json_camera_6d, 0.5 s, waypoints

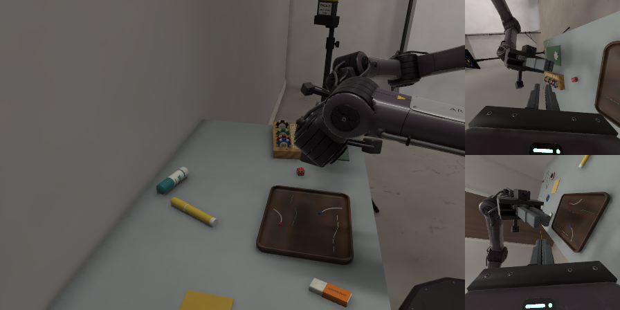R 230 -37 815, -21 65 -73, -31 66 68, 1. L 182 -50 804, 21 -12 97, -26 95 17, 11. Camera 462, 0 -90 -44
{"right": {"position": [0.230, -0.037, 0.815], "rotation": [-0.929, -0.366, -0.062, -0.307, 0.664, 0.681], "gripper": 0.001}, "left": {"position": [0.182, -0.050, 0.804], "rotation": [0.942, 0.287, -0.172, -0.258, 0.950, 0.174], "gripper": 0.011}}

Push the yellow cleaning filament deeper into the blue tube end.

{"right": {"position": [0.230, -0.037, 0.815], "rotation": [-0.928, -0.366, -0.062, -0.308, 0.664, 0.681], "gripper": 0.005}, "left": {"position": [0.176, -0.051, 0.804], "rotation": [0.942, 0.287, -0.171, -0.258, 0.950, 0.174], "gripper": 0.020}}
